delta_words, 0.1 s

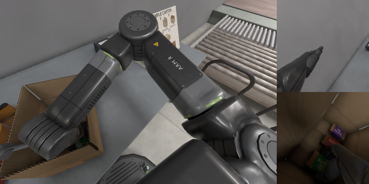R -179 463 80, 14 93 -35, -33 38 86, 60, tips 15 9 125, 21 83 125, 4 85 125, -12 84 122, -28 86 109. L -482 71 148, -18 87 46, 33 49 -81, 24, tips 56 -104 74, 23 -137 104, 4 -148 107, -16 -136 106, -36 -113 96. Base. Head -32 46. Camera 502, 7 80 59, 100 -8 0

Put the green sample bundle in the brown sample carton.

R up 10 away 1 open 1t500497500i500503500m500503500r500504500l500502500 L right 0 close 1t500500500l500499499 B500500500 E501500
